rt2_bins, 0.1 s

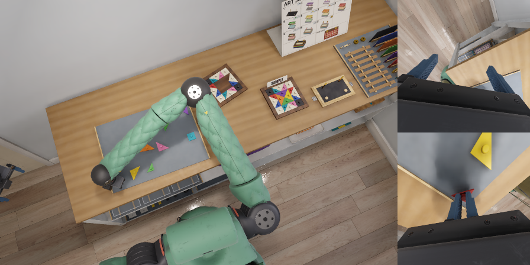R 458 287 839, 0 0 -100, -64 -77 0, 11. L 559 632 1044, 0 0 -100, 74 -67 0, 110. Camera 102 7 2222, 30 -12 -95, -38 -92 -1

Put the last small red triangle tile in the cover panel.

0 133 118 132 128 128 123 255 128 128 128 128 128 128 0
